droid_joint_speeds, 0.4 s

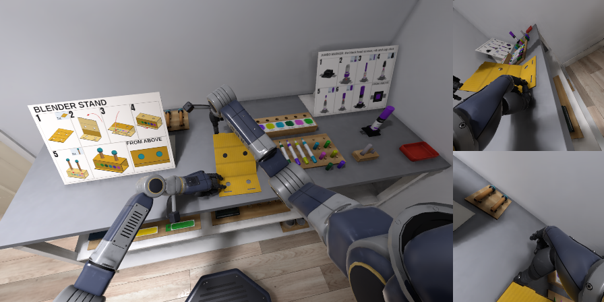R joints 1 52 -31 61 7 -75 31, 668 -74 116, 1 1 -100, 100 -6 0, 65, tips 15 -7 124, 15 101 125, 6 44 74, -10 40 66, -21 39 60. L joints 46 22 -75 87 63 -58 -62, 437 -8 -5, 13 -24 -96, -20 94 -27, 0, tips 27 -76 98, 22 -109 123, 5 -40 64, -13 -113 120, -21 -38 54. Torso joints 632. Base. Head -11 51. Camera 107 -13 648, 62 -12 -78, -18 -98 0

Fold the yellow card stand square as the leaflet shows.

[0.07, -0.20, -0.02, 0.73, -0.07, -0.52, 0.05, 0.31, -0.001, -0.004, 0.001, 0.000, 0.000, 0.000, 0.000, 0.000, 0.000, 0.000, 0.000, 0.000, 0.000, 0.000, 0.000, 0.00, 0.00, 0.00, 0.00, 0.00, 0.00, 0.00, 1.00, 0.000, 0.000, 0.000, 0.000, 0.000, 0.000, 0.000, 0.000, 0.000, 0.000, 0.000, 0.000, 0.000, 0.000, 0.000, 0.000, 0.000, 0.000, 0.000, 0.00, 0.00]
